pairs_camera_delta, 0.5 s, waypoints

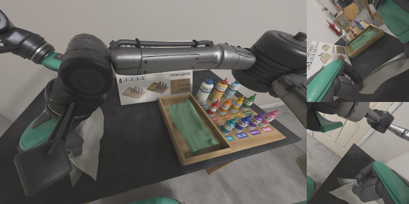R -185 116 233, -4 71 70, -97 13 -19, 0, tips 16 39 124, 21 54 126, 4 53 125, -12 48 122, -27 50 109. L -222 -24 349, -3 72 70, -97 13 -18, 0, tips 16 -42 123, 21 -55 125, 5 -55 124, -13 -50 122, -28 -52 109. Base. Head -9 31. Camera 399, 3 -72 -69

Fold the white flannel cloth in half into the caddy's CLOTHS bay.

R: position x=+87 y=-15 z=+20 rotation rx=-0.1 ry=+0.2 rz=-0.3 thumb thumb_x=+1 thumb_y=+16 thumb_z=-6 index index_x=+0 index_y=-9 index_z=-3 middle middle_x=+0 middle_y=-4 middle_z=-2 ring ring_x=+0 ring_y=+0 ring_z=+0 little little_x=+0 little_y=+0 little_z=+0 | L: position x=+87 y=-16 z=+20 rotation rx=+0.3 ry=+0.1 rz=-0.2 grip=+1 thumb thumb_x=+1 thumb_y=-13 thumb_z=-5 index index_x=-1 index_y=+9 index_z=-4 middle middle_x=+0 middle_y=+2 middle_z=-1 ring ring_x=+0 ring_y=+0 ring_z=+0 little little_x=+0 little_y=+0 little_z=+0 | base forward=+0 left=+0 turn_left=+0.0
